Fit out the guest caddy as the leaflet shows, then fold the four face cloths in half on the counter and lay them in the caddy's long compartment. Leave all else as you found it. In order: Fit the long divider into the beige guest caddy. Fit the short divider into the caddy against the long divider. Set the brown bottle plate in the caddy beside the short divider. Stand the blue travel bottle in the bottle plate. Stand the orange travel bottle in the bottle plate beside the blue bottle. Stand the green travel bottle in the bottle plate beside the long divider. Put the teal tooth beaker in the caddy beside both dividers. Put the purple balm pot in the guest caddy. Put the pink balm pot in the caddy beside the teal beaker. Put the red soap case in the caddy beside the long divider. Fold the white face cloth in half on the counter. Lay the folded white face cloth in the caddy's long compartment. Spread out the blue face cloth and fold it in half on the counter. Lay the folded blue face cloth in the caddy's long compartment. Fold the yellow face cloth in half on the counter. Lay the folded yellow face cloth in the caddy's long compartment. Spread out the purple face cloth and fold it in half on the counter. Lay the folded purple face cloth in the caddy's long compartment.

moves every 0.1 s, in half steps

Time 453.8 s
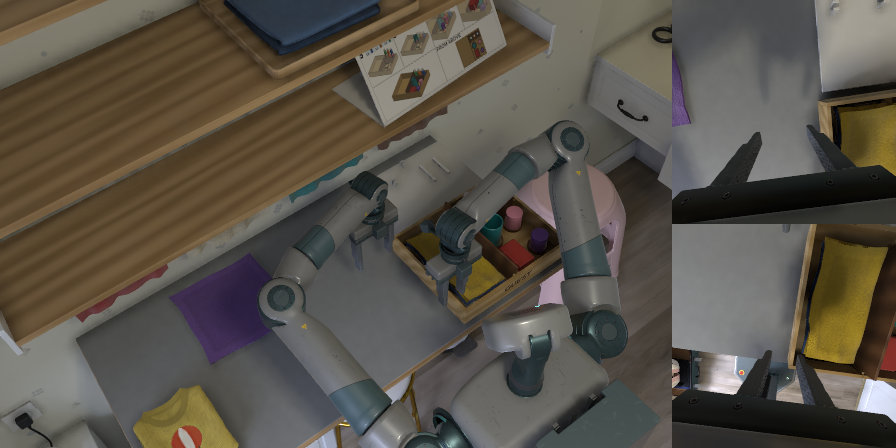C551 R539872490501600500582499557045e605802543 L492876524500600500582500557092e445820455

R470496474 L428512455
R479498480 L431512456500500500510
R488498488 L431510456
R496498493 L431510456500500500509
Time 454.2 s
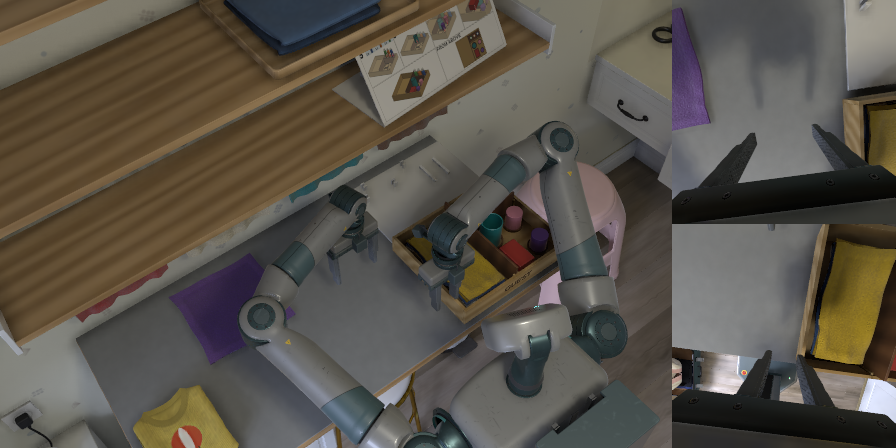C551 R535872487501600500582499557045e599800541 L481878517500600501582500557101e435823446

L431510456e455508446
R501498497 L431512456498500501509
L429510457
L429510457500500500509
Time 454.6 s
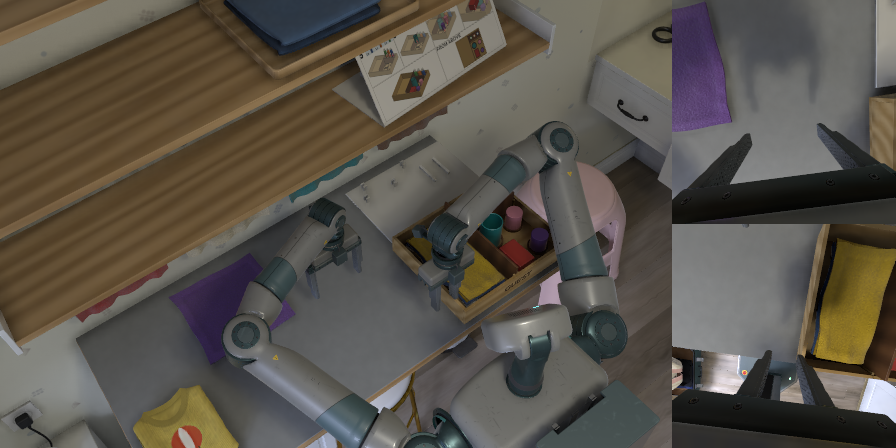C551 R535872487500600500582499557045e599800541 L469880510500600500582500557119e427824437

L429512457
L429512457
L430512459
L429512461
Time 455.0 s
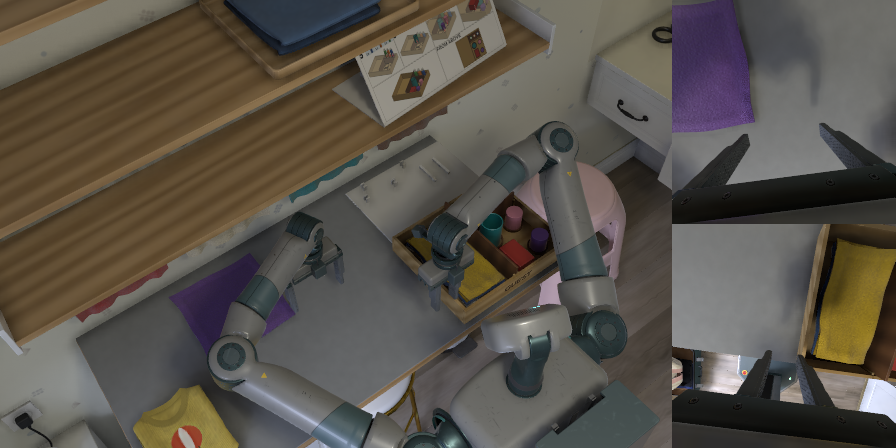C551 R535872487500600500582499557045e599800541 L456883503500600501582499557128e420827426

L428512462
L426512463
L426512463
L427512465e480510452
